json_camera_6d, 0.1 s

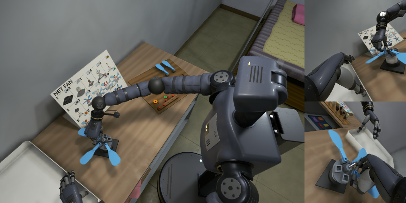R -296 207 1036, -7 59 81, -30 76 -58, 3, tips 19 33 107, 19 57 108, 7 45 62, -11 43 56, -22 42 51. L -336 374 862, -14 1 99, 58 81 8, 96, tips 15 12 123, 21 -106 124, 4 -106 125, -13 -107 122, -28 -104 102. Base. Camera 1088, 5 -57 -82
{"right": {"position": [-0.296, 0.207, 1.036], "rotation": [0.952, 0.279, -0.126, -0.299, 0.760, -0.577], "gripper": 0.003, "thumb": [0.019, 0.033, 0.107], "index": [0.019, 0.057, 0.108], "middle": [0.007, 0.045, 0.062], "ring": [-0.011, 0.043, 0.056], "little": [-0.022, 0.042, 0.051]}, "left": {"position": [-0.336, 0.374, 0.862], "rotation": [0.805, -0.581, 0.120, 0.576, 0.814, 0.079], "gripper": 0.096, "thumb": [0.015, 0.012, 0.123], "index": [0.021, -0.106, 0.124], "middle": [0.004, -0.106, 0.125], "ring": [-0.013, -0.107, 0.122], "little": [-0.028, -0.104, 0.102]}, "base": [0.000, 0.000, 0.000]}

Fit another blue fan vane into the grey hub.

{"right": {"position": [-0.297, 0.214, 1.035], "rotation": [0.988, 0.147, -0.038, -0.141, 0.794, -0.592], "gripper": 0.001, "thumb": [0.021, 0.055, 0.094], "index": [0.023, 0.035, 0.092], "middle": [0.007, 0.045, 0.062], "ring": [-0.011, 0.043, 0.056], "little": [-0.021, 0.041, 0.051]}, "left": {"position": [-0.337, 0.375, 0.862], "rotation": [0.805, -0.582, 0.119, 0.576, 0.813, 0.079], "gripper": 0.096, "thumb": [0.015, 0.012, 0.123], "index": [0.021, -0.106, 0.124], "middle": [0.004, -0.106, 0.125], "ring": [-0.013, -0.107, 0.122], "little": [-0.028, -0.104, 0.102]}, "base": [0.000, 0.000, 0.000]}
